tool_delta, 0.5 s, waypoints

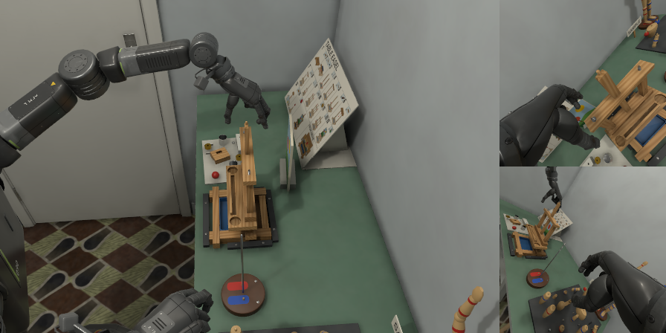R -107 711 330, 28 91 32, 60 -42 68, 46, tips 15 16 124, 24 77 125, 6 77 125, -10 40 66, -21 39 59. L -12 710 888, 1 100 1, -98 1 20, 78, tips 18 3 125, 20 -101 126, 5 -80 124, -10 -41 66, -21 -39 59. Base. Camera 1021, 0 71 71, 100 0 0

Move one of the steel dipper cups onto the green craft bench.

R500500500500500500499t500500500i500500500m500500500r500500500l500500500 L500500500500500500516t497502499i504500500m502480502r500500500l500500500
